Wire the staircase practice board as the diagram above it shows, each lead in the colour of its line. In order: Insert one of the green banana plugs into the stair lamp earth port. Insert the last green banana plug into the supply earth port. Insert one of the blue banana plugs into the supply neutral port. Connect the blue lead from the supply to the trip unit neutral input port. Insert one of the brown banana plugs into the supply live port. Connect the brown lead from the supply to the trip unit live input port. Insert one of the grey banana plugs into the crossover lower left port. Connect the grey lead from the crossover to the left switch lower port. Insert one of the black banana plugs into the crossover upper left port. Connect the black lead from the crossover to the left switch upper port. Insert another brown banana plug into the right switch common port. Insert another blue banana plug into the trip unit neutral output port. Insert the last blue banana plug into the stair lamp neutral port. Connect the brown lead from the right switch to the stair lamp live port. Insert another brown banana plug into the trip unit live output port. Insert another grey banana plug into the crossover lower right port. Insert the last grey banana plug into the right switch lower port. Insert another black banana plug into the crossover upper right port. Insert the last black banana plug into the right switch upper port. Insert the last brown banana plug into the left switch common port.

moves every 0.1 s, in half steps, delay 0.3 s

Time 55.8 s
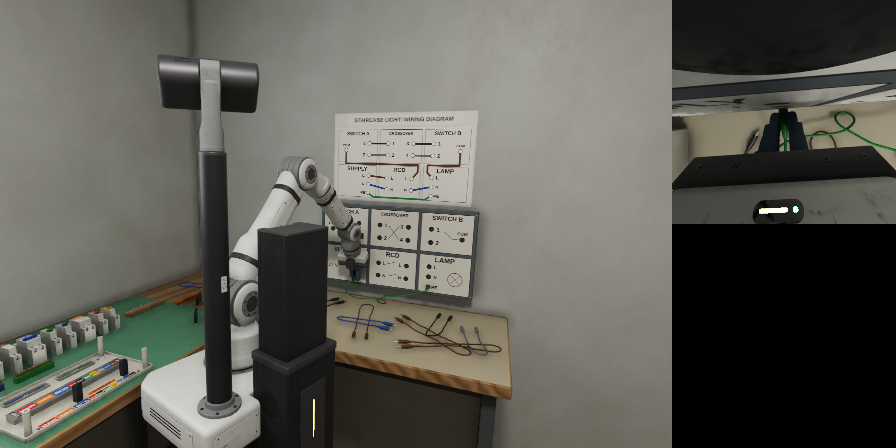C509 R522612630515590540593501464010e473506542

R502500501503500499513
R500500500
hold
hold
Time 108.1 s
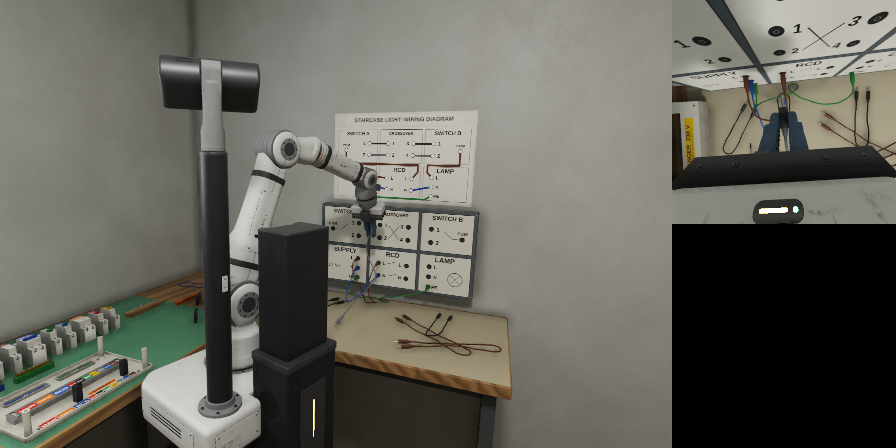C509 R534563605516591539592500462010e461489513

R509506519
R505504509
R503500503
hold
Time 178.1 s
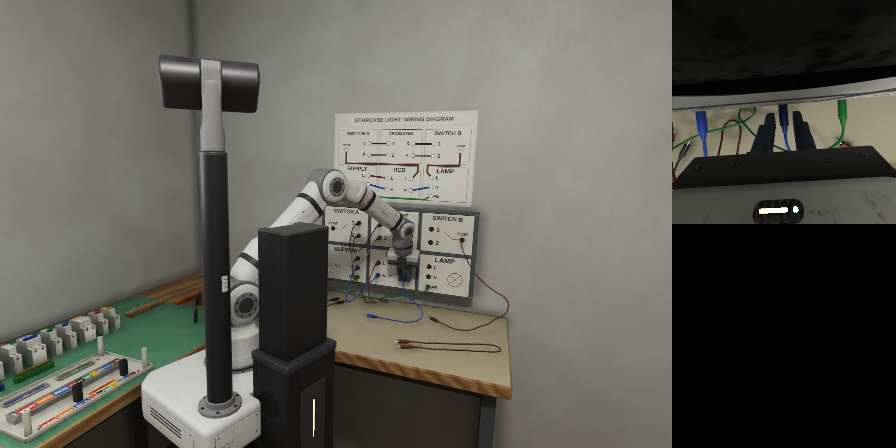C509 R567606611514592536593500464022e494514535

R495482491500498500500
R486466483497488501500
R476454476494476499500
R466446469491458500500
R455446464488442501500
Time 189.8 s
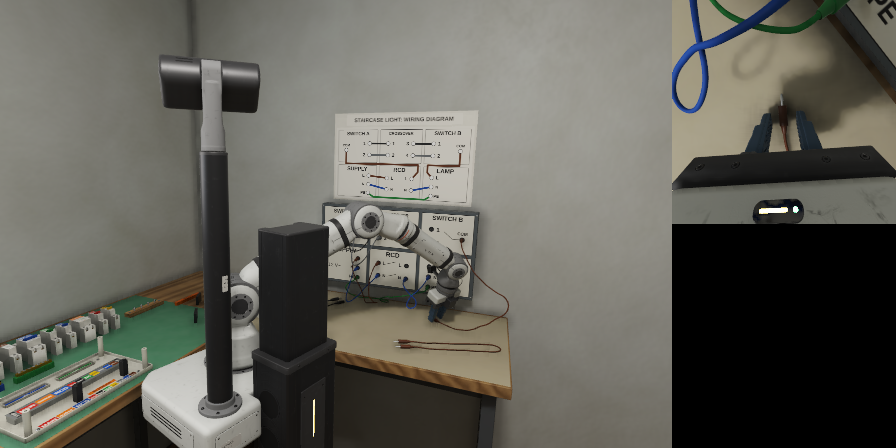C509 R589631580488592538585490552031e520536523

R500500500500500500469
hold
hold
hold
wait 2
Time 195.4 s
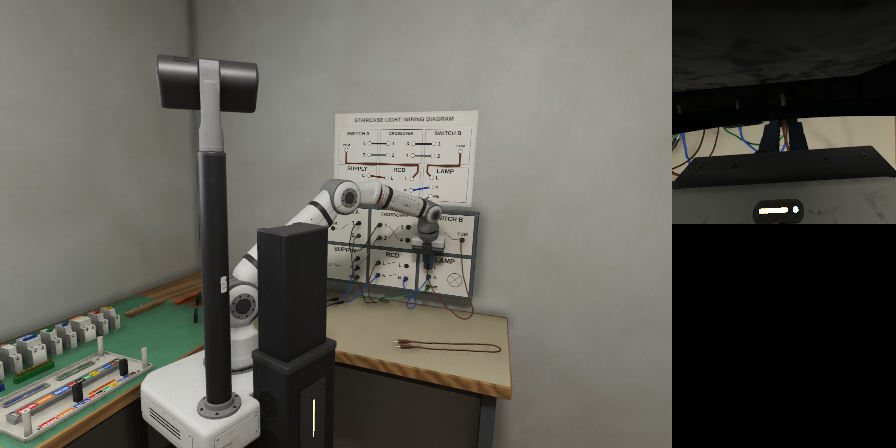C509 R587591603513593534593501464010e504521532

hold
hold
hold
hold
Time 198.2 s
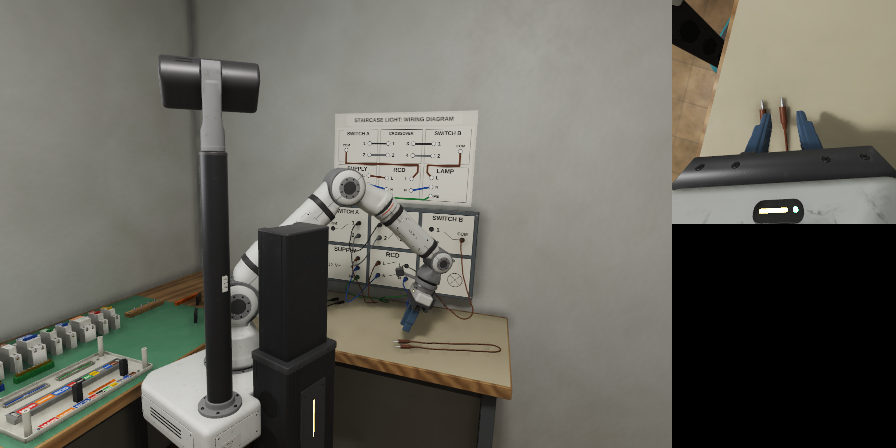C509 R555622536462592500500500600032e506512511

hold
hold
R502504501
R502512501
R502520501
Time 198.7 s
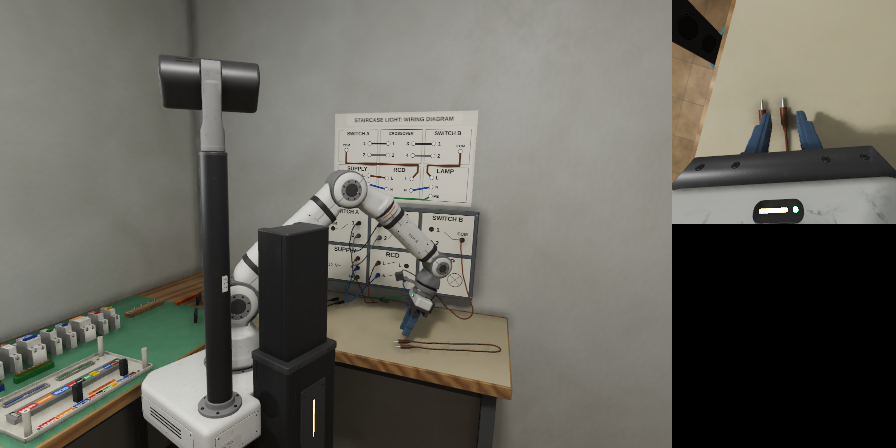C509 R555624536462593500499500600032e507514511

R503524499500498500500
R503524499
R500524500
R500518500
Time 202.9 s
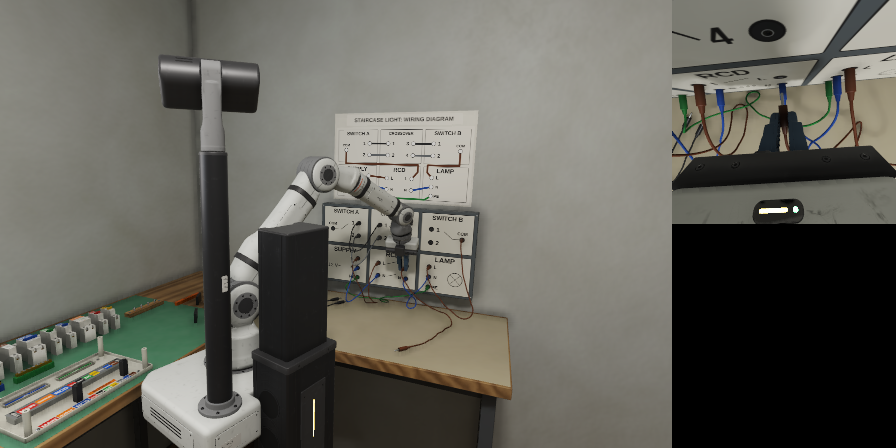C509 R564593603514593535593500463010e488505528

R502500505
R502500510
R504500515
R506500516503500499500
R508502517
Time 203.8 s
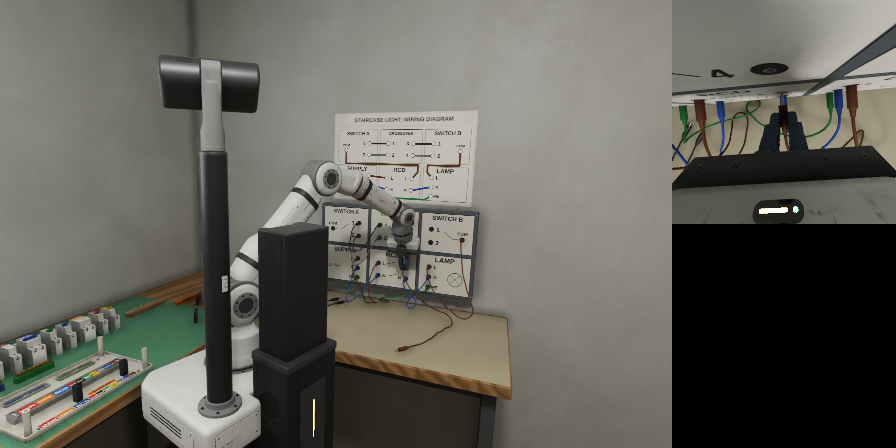C509 R566594608514592536593500463010e490508530

R510500522
R511500525
R510500522
hold
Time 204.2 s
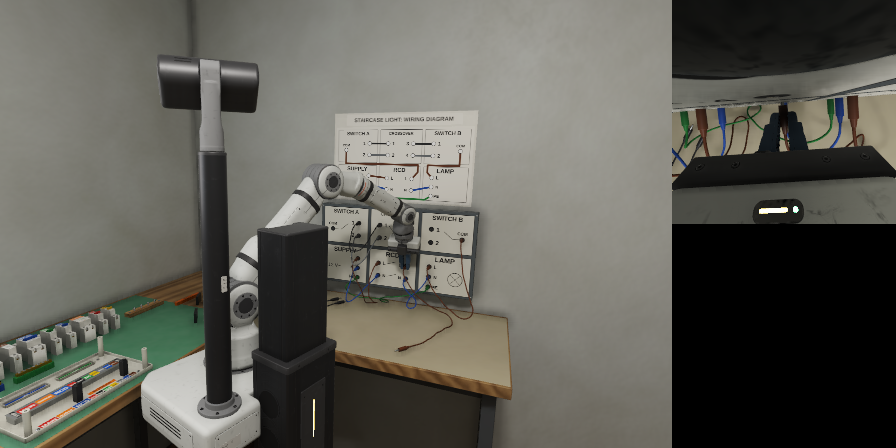C509 R566594610513593535593501464010e491511533

hold
R504500511
R500500500506500496513
R501500498
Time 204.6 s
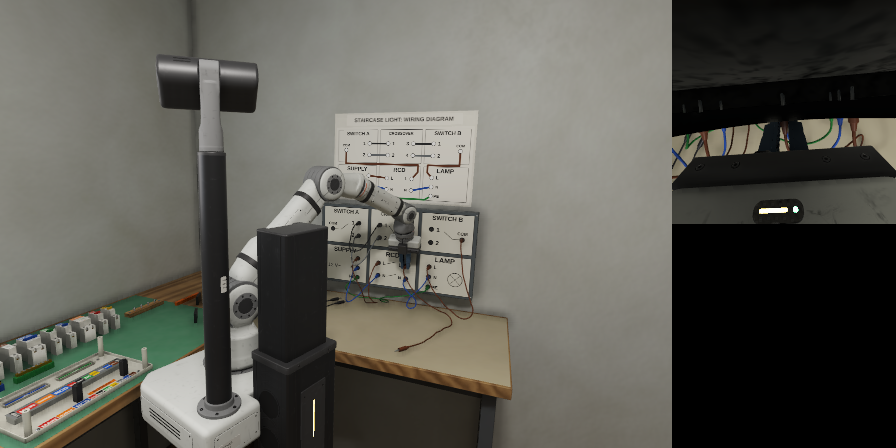C509 R567594611512593534593501464010e492512534

R499500497
hold
hold
hold
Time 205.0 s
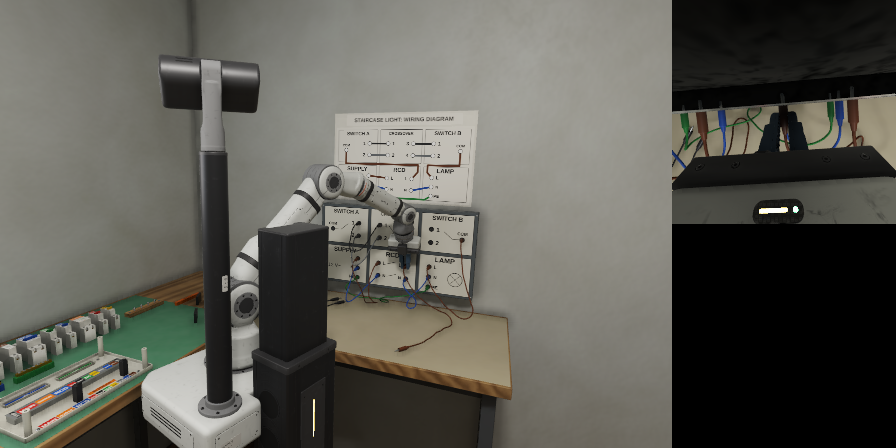C509 R567594611513592536593500464011e491510533

hold
R500500500
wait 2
R499492497500500500509
R495480491
R485460480499496497500
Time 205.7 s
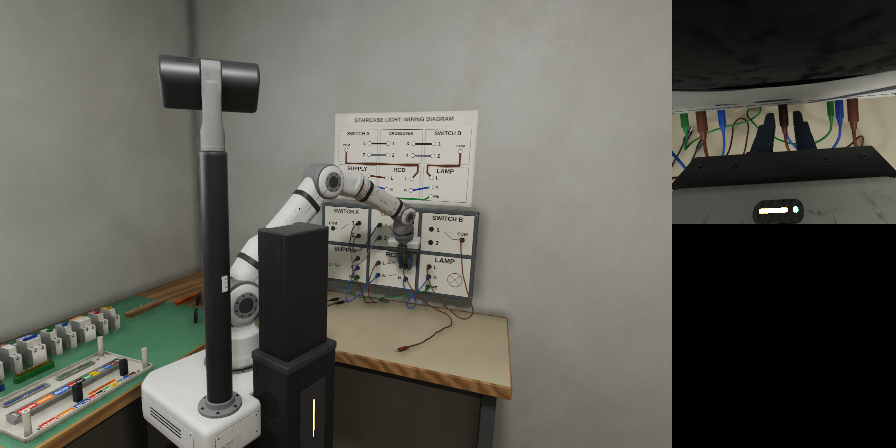C509 R567594611514592536593500464023e491510532

R476444471499490493500
R463424461498482490500
R452412451497476488500
R443406447497472483500
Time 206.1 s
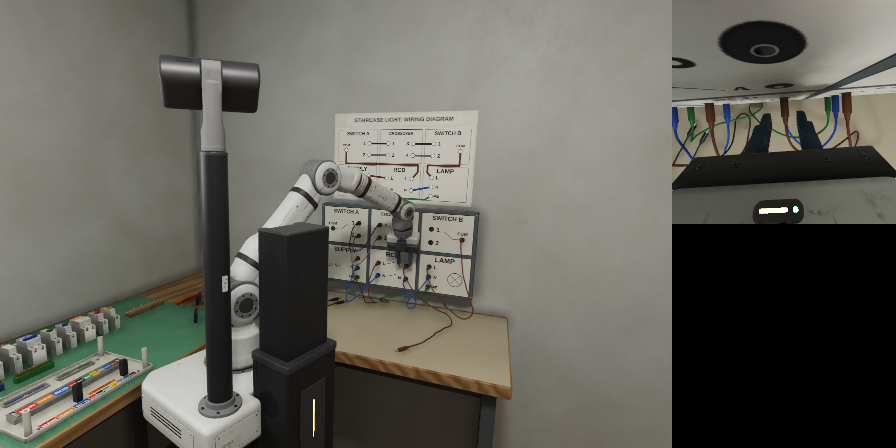C509 R565588608514592536594499466032e489507530

R437410451495470482500
R426426466492468485500
R415444483491468487500
R400468502487468490500
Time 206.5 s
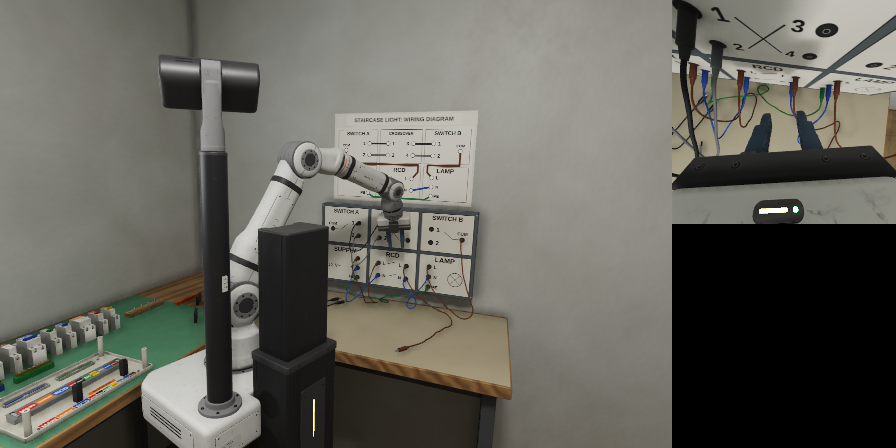C509 R554568597518591538598487484032e476495519

R388488519485468493500
R382500531484468497500
R378502534484470497500
R377502533484468497500
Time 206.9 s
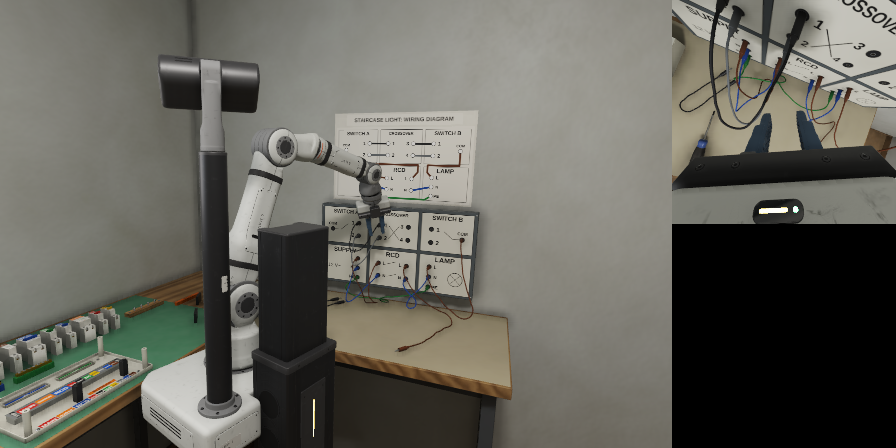C509 R534558595518592535597477509032e460488509

R377504533485468500500
R378504534485468500500
R378504534487466500500
R376504535487466500500
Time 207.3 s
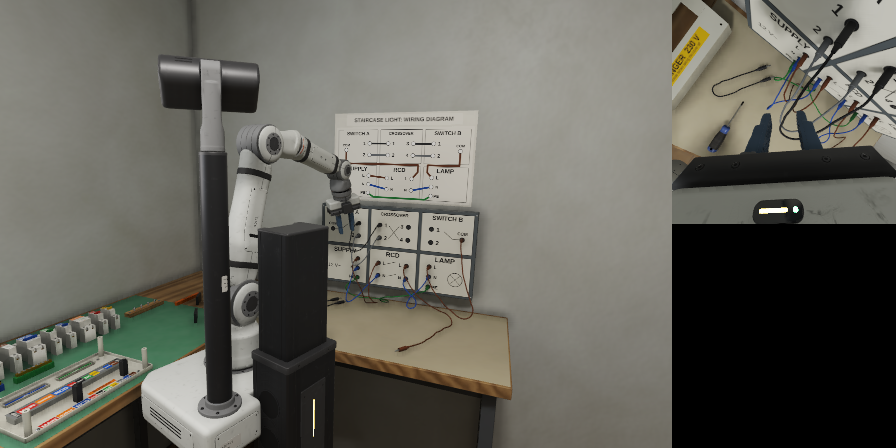C509 R507558602514595527591477535032e451486507

R378504536486468502500
R378504536488468503500
R378504536488466503500
R378504534489466504500
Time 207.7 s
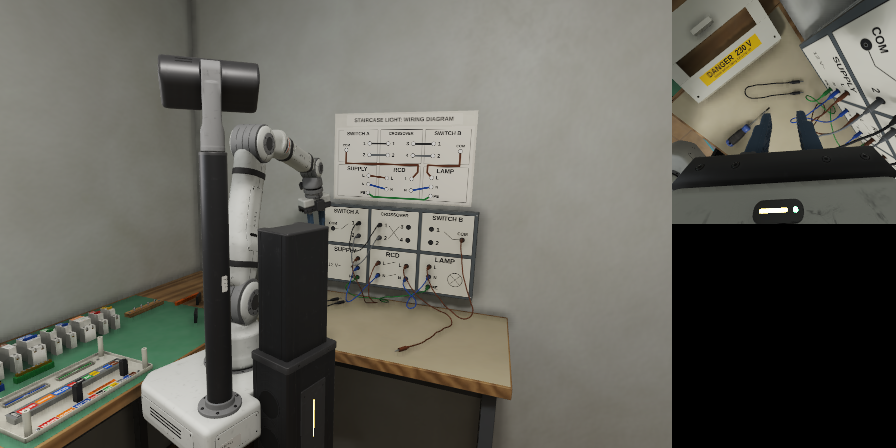C509 R480559609509598519579481559032e446486509

R379508537489464506500
R387520536487458505500
R395536537486452507500
R407560539484442510500
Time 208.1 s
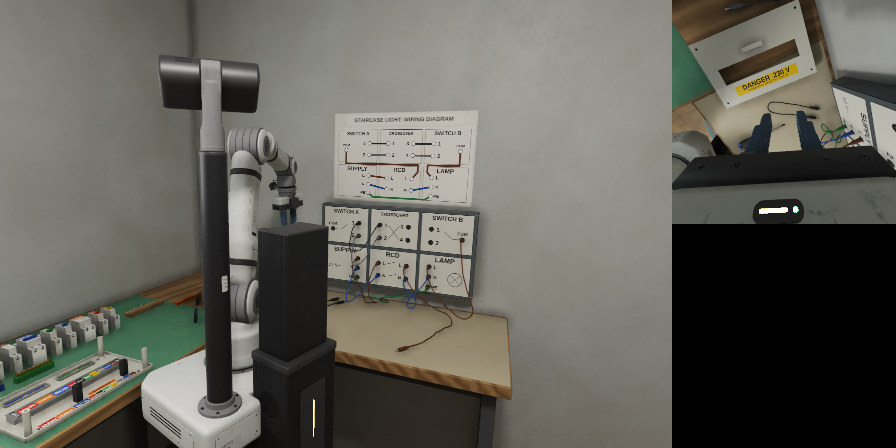C509 R453560616503599512562489578032e442487516

R416578538483434512500
R423590537484430515500
R426594536485428517500
R428596537486426520500
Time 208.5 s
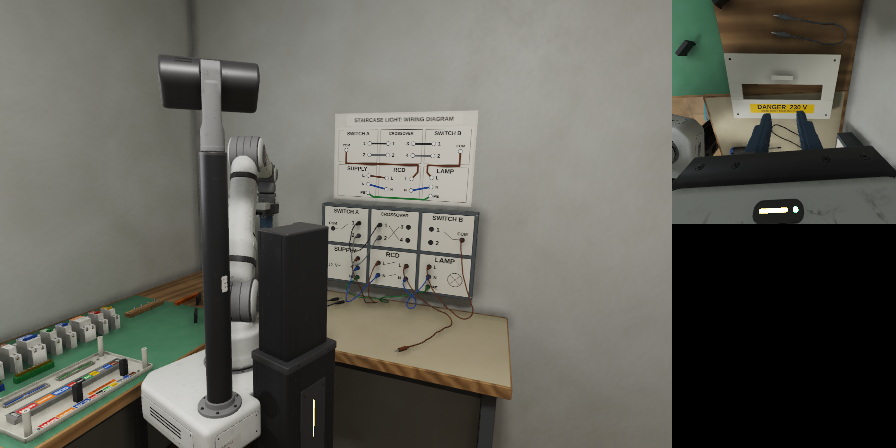C509 R431570623496600500526501597032e437492530

R427596539489426524500
R427594539490428526500
R430592538491430529500
R434592533493436530500
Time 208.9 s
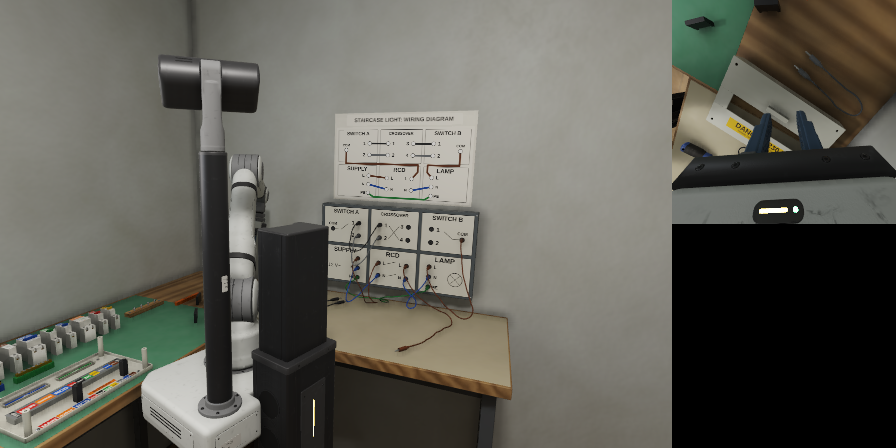C509 R414591632487598483470512595032e432504550

R443588529496446527500
R459576521499460522500
R474562512500476513500
R490542507501490507500
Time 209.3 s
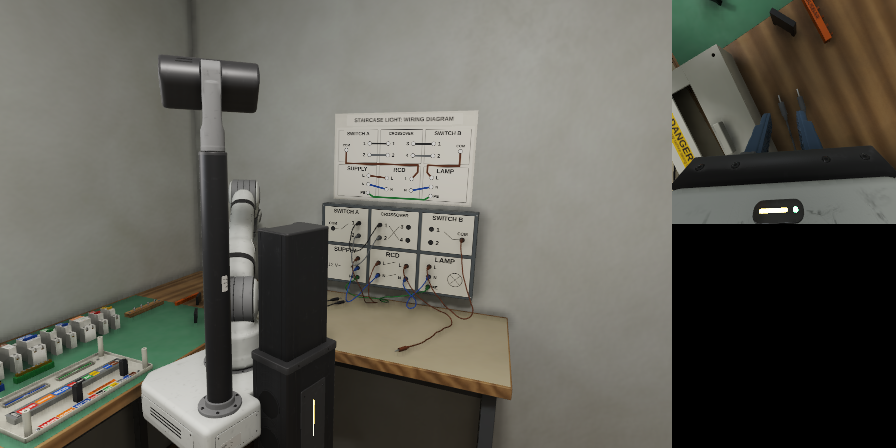C509 R399612639480593468426507567032e426525569

R497522501
R502508501500500500500
hold
R500500500
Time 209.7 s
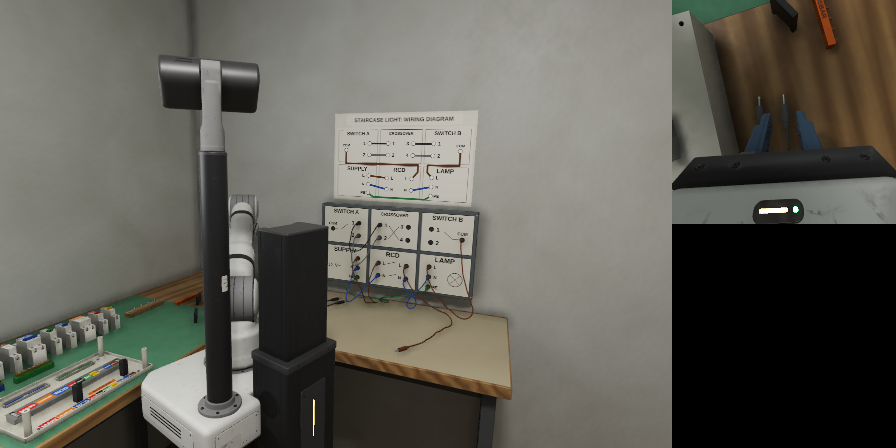C509 R394624642477591465416500554032e423537576

hold
hold
R499504497
R497510497
R494518495
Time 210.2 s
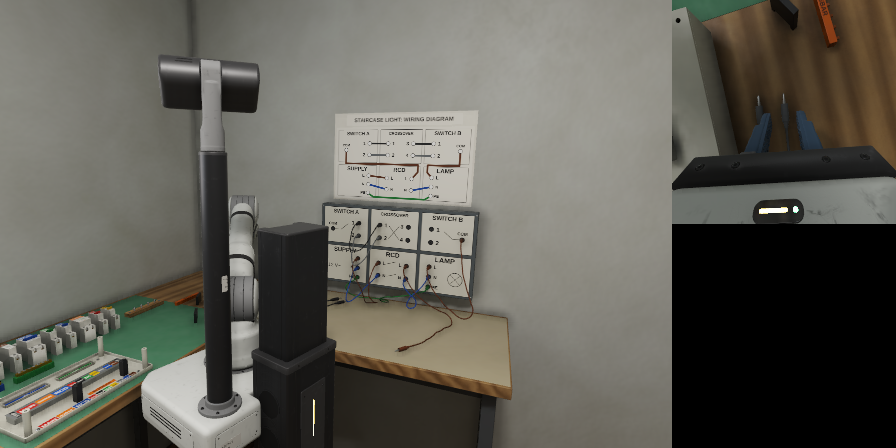C509 R394624642477591464416500554032e423538577

R494524493
R496526494
R499524497
R498518499
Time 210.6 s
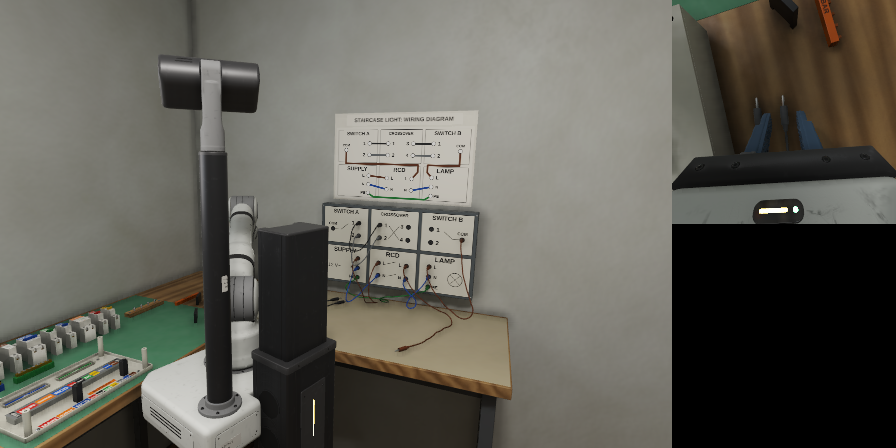C509 R393627641477591464416500554032e423539577

R500512500
hold
hold
R500500500500498500468
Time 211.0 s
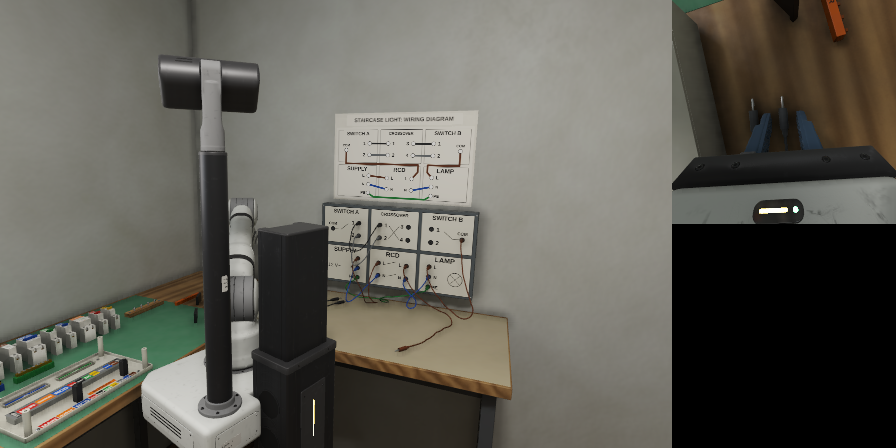C509 R392632640477591464416500554032e422540577

hold
hold
hold
hold
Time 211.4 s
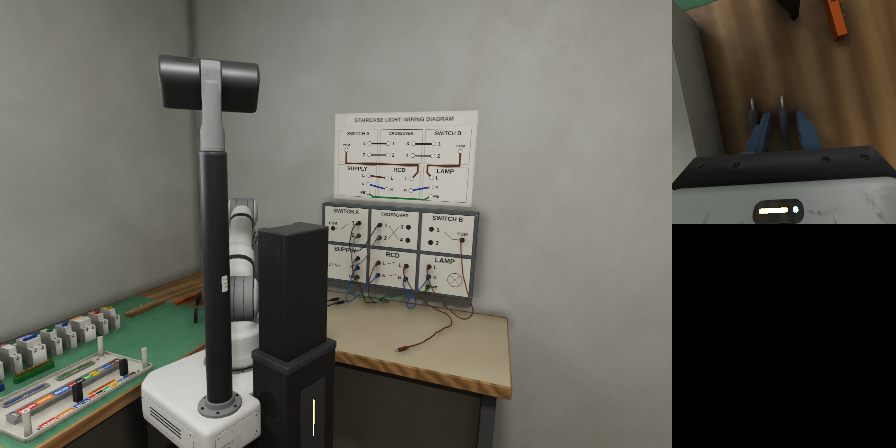C509 R393632640477591464415500553032e422541578

hold
hold
hold
hold
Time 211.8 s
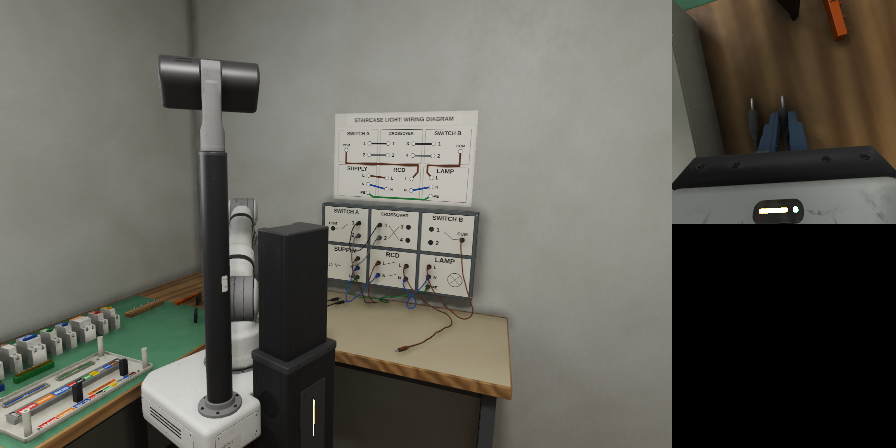C509 R392632640477591464415500553010e422541578

hold
R500498500
R500496500
R500488500500502500500
R502480501501504498500
R503470503503508499500
R502464505503512499500
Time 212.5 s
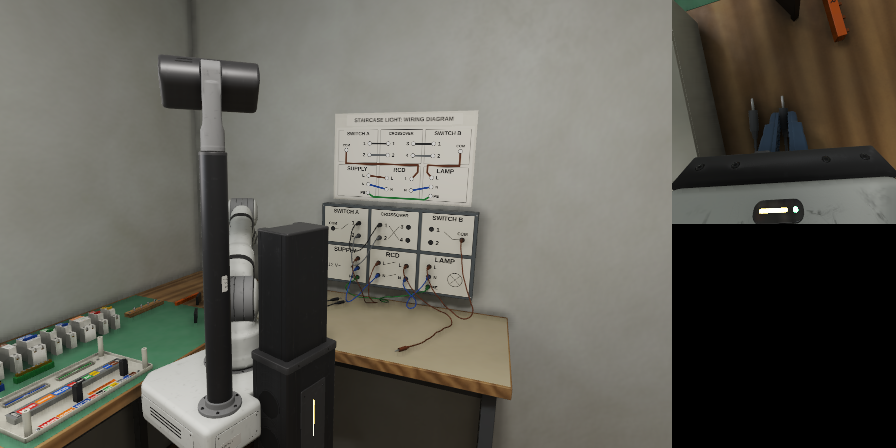C509 R392632640477591464416500554010e422541578

R504454506501518498500
R507444510501522498500
R508434512503526499500
R508426512503530497500
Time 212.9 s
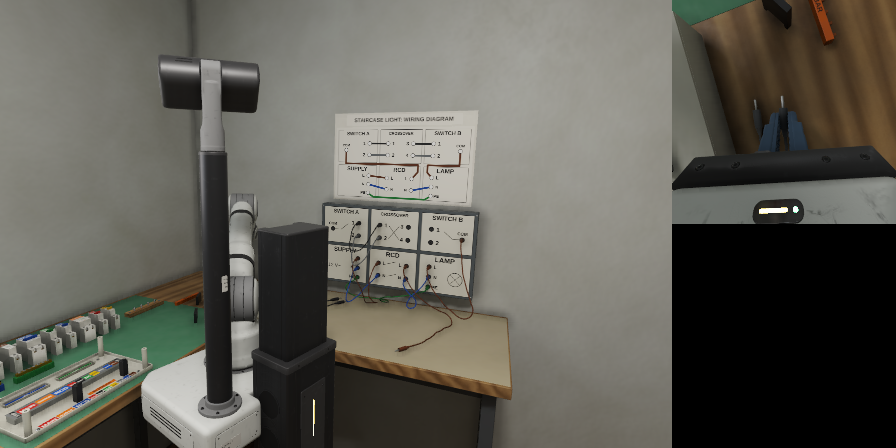C509 R393625641476591467420500560010e423537576

R508414512503534497500
R508406512503538499500
R508396512503542499500
R508390512503546499500
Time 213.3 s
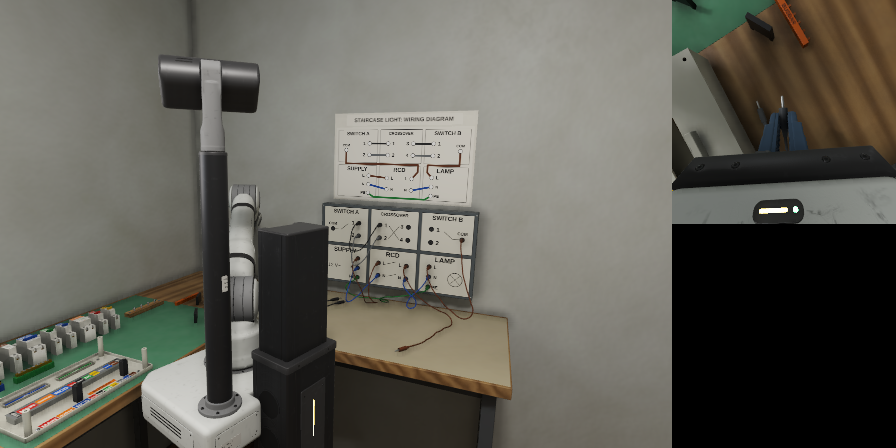C509 R394610644471592475434500575010e425529571

R508384510502548501500
R507380508504550502500
R506376505505552503500
R504376500505552504500
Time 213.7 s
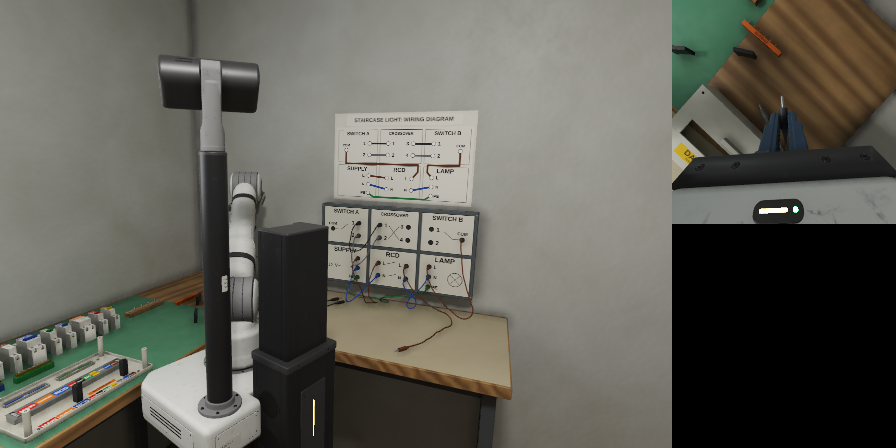C509 R396586646465593487463499593010e429518564

R505376498504550506500
R507380494506550507500
R510386487506548507500
R516392481504544506500
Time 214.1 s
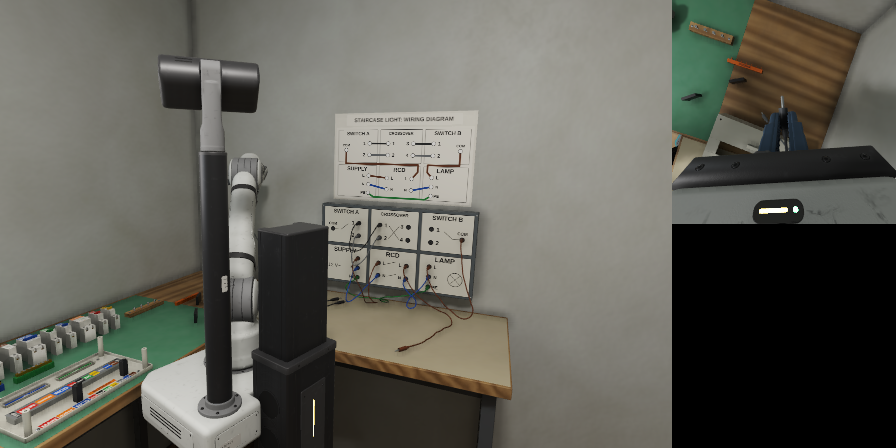C509 R397559647461592505501495600010e431507553

R524402476505542504500
R530412472503540503500
R538422465502540505500
R548434463500538504500
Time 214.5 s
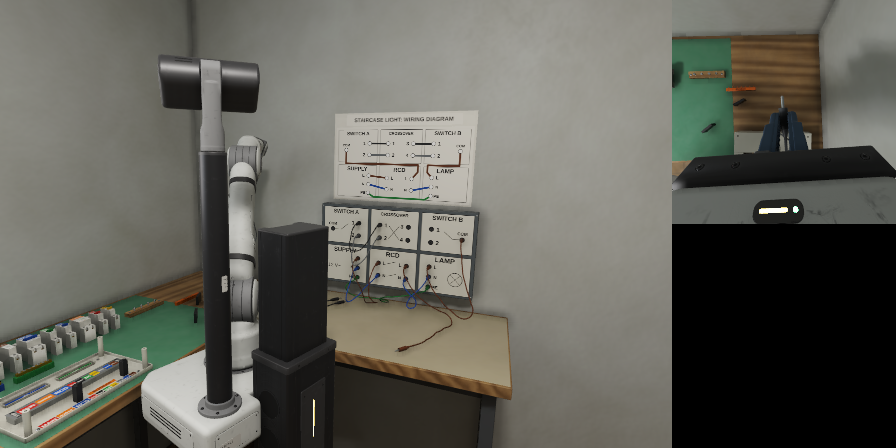C509 R400535644461590522536493593010e433498541

R559444459498536504500
R567454456496536505500
R575464453496536505500
R584474451495534502500
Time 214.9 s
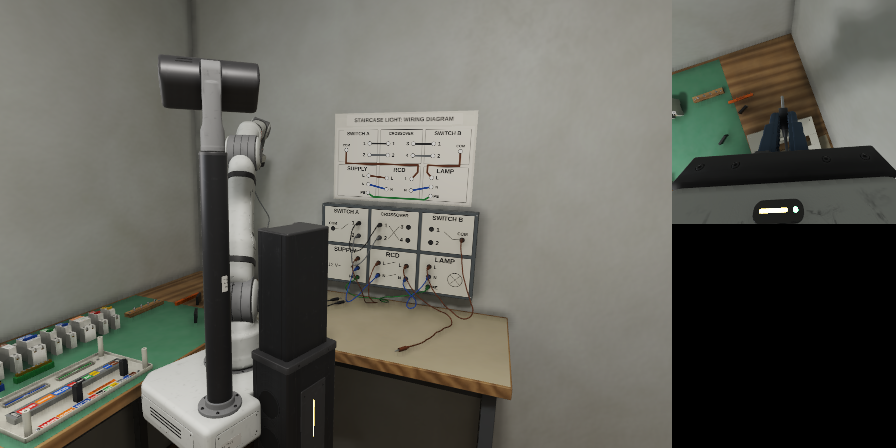C509 R410518636467588534562493578010e436491528

R595486447493534501500
R602494446491532500500
R608502442489532499500
R612508439489532499500
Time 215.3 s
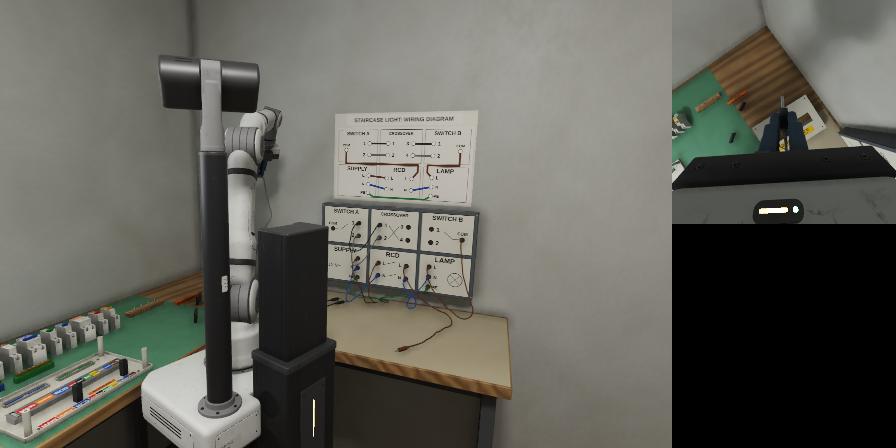C509 R427511626474588539581498559010e439487516

R614508440490534498500
R615508441490534498500
R615508441492532498500
R615510441493532497500
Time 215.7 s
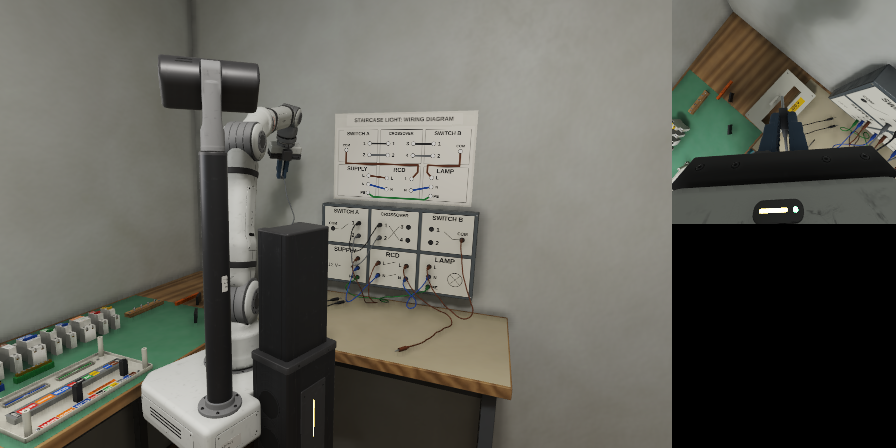C509 R451512613483591538593502538010e442485505

R616508439493534497500
R615510441495534497500
R615510441495534497500
R615508441495534496500
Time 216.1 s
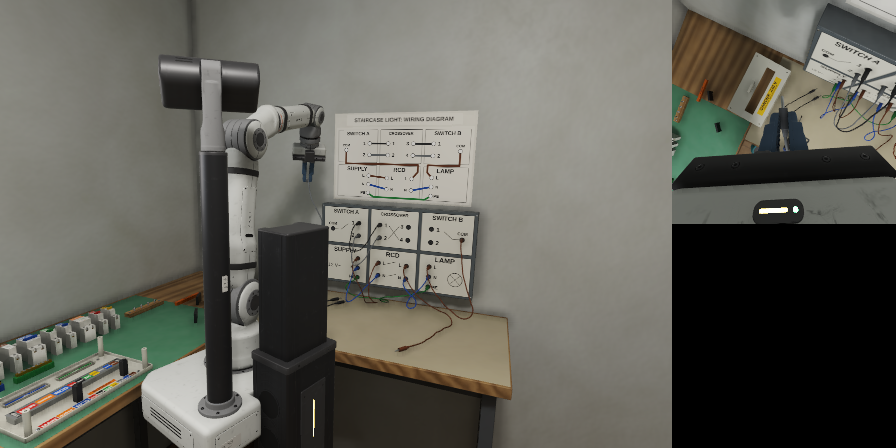C509 R477514600493593536599503513010e443484498

R615508441497534497500
R615508441499534497500
R617508442499534497500
R617508442500534496500
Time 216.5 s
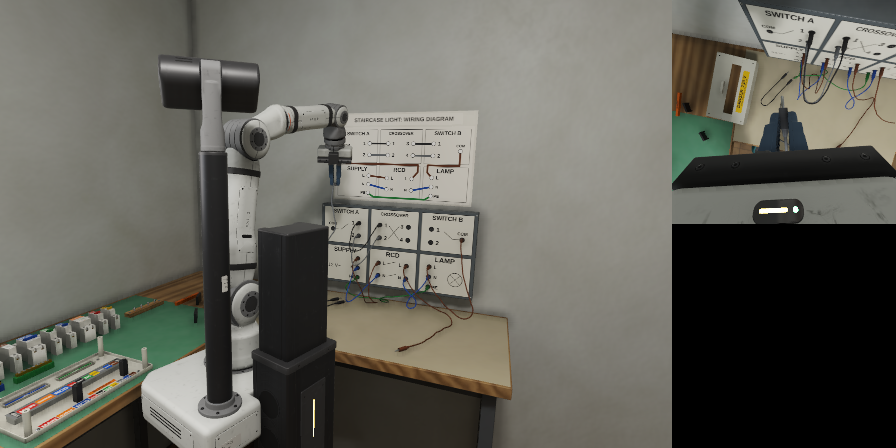C509 R499515589502594534599502490010e444484496

R617508442500534496500
R615510443500532496500
R606512448503530495500
R594516455504526495500
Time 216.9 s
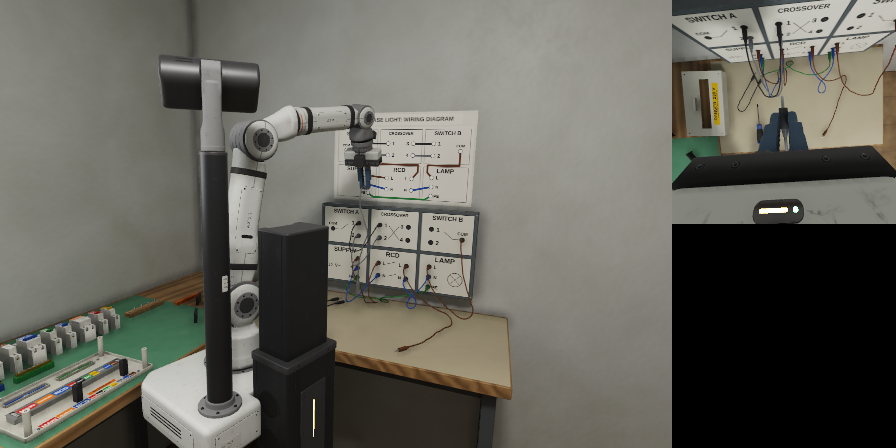C509 R527517575513594532592500462010e449484498

R577520463503520497500
R563528470503516497500
R548532478503512497500
R533536487503506497500
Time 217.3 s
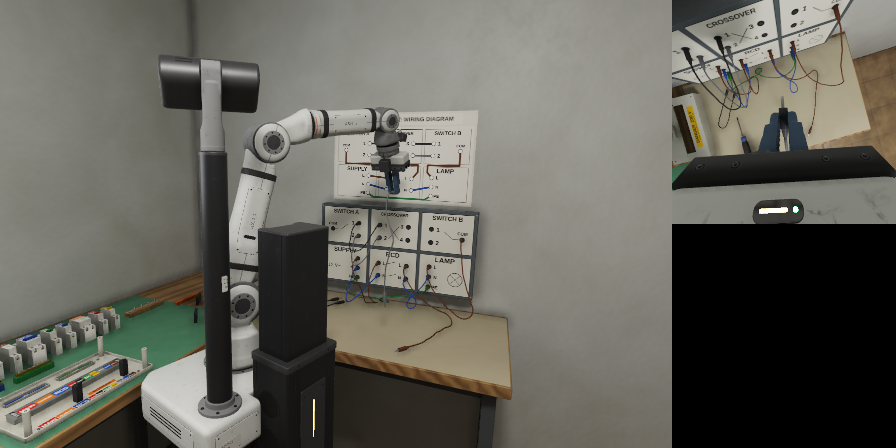C509 R549520563522593530582499443010e457485499

R522542499
R515546509501498498500
R510550522503494499500
R504554535503490499500
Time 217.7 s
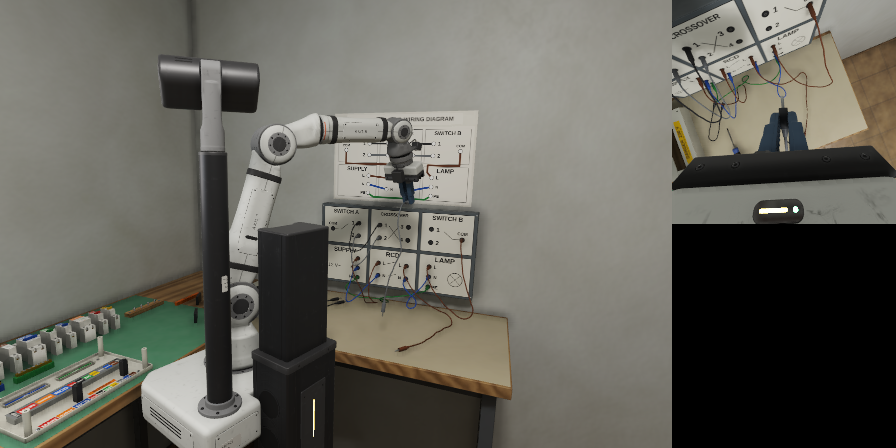C509 R559528559525592531578500438010e461486500

R498560547501486498500
R493562558500484500500
R490562564500482500500
R490560568502482501500
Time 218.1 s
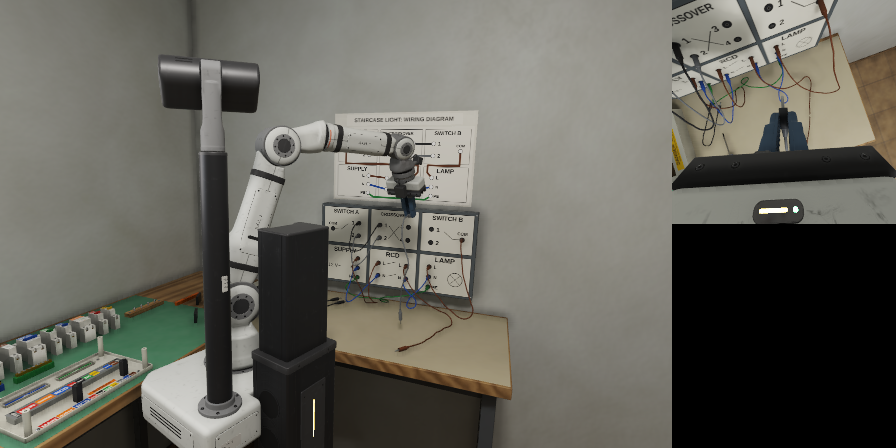C509 R561539565524591534581500442010e464487501

R492556569503484499500
R498550567501486498500
R505544564500488500500
R514538560502490501500
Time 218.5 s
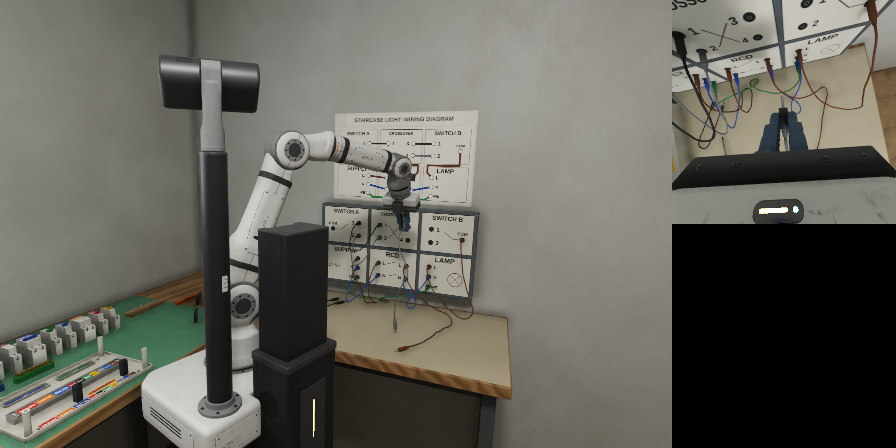C509 R559553580520591537588500453010e468489507

R518532552502494501500
R518526548500496500500
R514520542501496498500
R513518533
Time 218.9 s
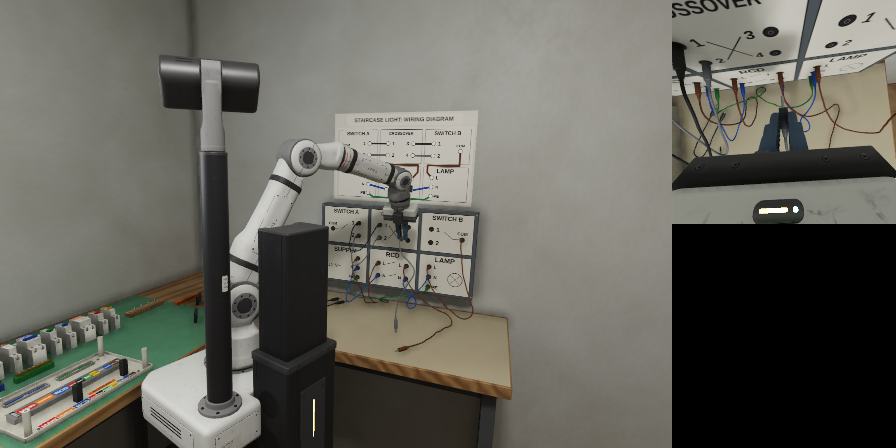C509 R560563593516591539592500461010e475494515

R509512524500498500500
R507506519500498500500
R504504511
R502500505
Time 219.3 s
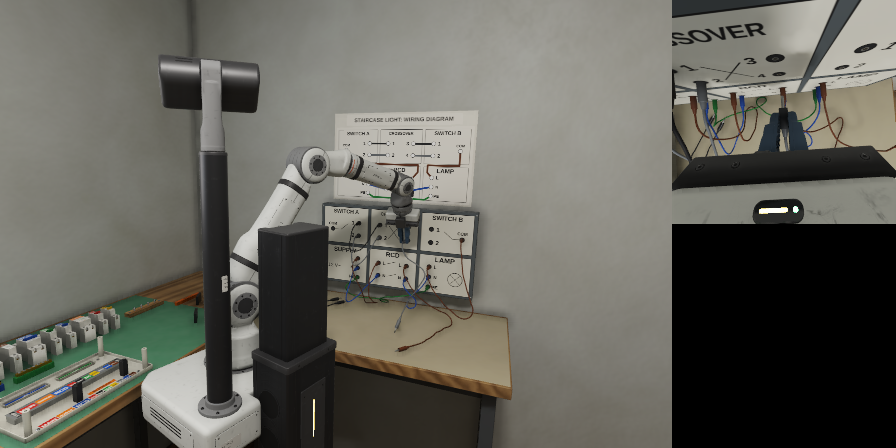C509 R563567602516591539593500463010e481499521

hold
hold
hold
hold
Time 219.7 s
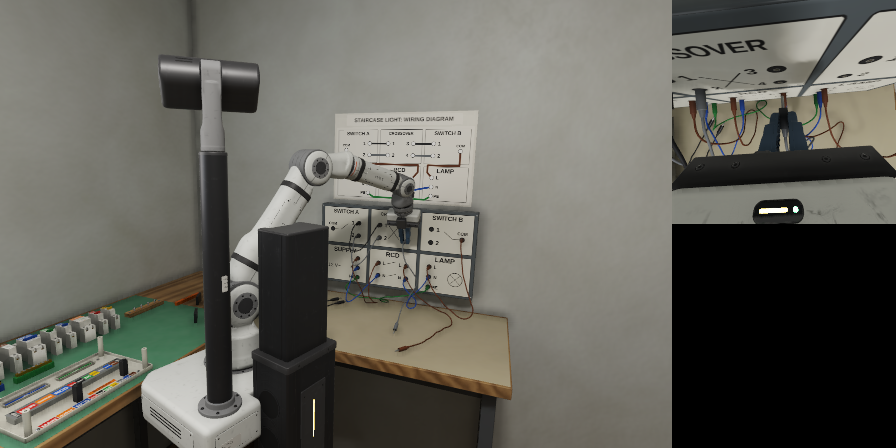C509 R564568604516591539593500463010e483500523

R501500503
R503502508497500501500
R505502513495500502500
R507502519495500502500
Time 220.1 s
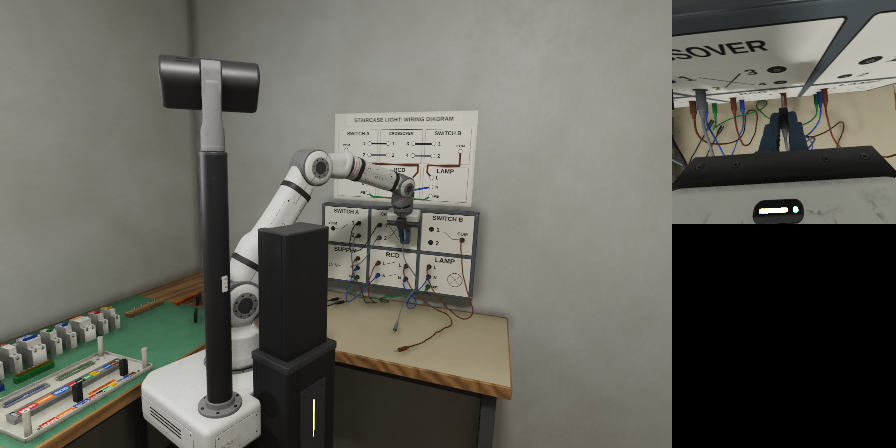C509 R564568604516591539593500463010e483500523

R507502519
R507500519
R507498519
R507498519
